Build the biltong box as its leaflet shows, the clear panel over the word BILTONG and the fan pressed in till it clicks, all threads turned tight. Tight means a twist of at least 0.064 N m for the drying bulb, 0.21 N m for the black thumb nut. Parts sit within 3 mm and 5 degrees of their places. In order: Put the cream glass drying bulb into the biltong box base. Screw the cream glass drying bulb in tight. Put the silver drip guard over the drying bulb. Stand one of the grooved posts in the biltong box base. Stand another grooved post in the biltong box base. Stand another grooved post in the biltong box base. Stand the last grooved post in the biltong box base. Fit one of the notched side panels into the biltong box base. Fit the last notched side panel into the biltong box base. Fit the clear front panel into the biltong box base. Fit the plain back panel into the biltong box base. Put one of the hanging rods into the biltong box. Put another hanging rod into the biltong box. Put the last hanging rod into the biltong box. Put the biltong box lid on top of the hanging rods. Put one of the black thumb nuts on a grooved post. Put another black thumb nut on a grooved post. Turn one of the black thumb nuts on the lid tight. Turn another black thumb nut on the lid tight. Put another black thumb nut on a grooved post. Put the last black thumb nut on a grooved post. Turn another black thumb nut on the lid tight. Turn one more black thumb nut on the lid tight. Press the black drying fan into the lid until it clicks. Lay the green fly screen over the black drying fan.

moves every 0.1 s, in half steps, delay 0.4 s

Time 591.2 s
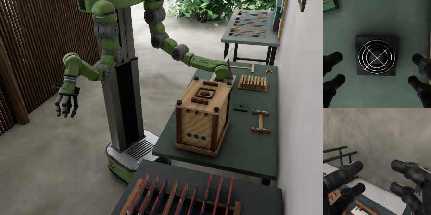C533 R380685533483582445523557579037t518474647i518527646m482526647r482474646e408677629 L588754658500600500442500418096t519556647i518444647m482444647r482556647e526679703

L498542501
L498538501
L500532503
L500518503
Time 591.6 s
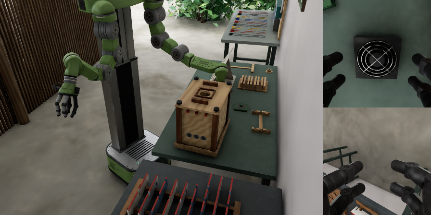C533 R380685533483582445523557579037t518474647i518527646m482526647r482474646e408677629 L588758659500600500442500418096t519556647i518444647m482444647r482556647e527680702

hold
hold
hold
hold
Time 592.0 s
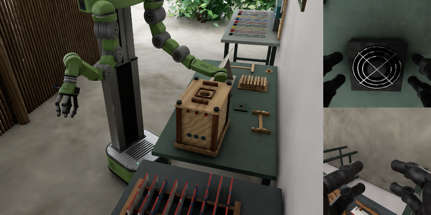C533 R380685533483582445523557579037t518474647i518527646m482526647r482474646e408677629 L588766659500600500442500418096t519556647i518444647m482444647r482556647e528681701

Lt500493500i500505500m500504500r500495500
hold
Li500505500m500504500r500495500
Li500505500m500504500r500495500
Li500505500m500505500r500495500
